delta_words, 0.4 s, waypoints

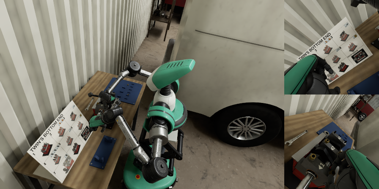R -136 935 947, -1 100 1, 10 -1 99, 4, tips 17 33 107, 18 59 108, 6 45 63, -10 42 56, -22 42 51. L -140 830 644, 0 100 -1, 97 0 -24, 22, tips 15 -21 124, 15 -72 125, 6 -43 74, -10 -40 66, -21 -39 60. Base. Camera 1112, 9 63 77, 99 -14 0

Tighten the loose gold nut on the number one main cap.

R left 1 up 4 away 3 ccw 36 tipright 1 open 6t500496499i499502499m500499500r500500500l501499501 L away 1t500500500i500500500m500500499r500500500l500500500 B500500500
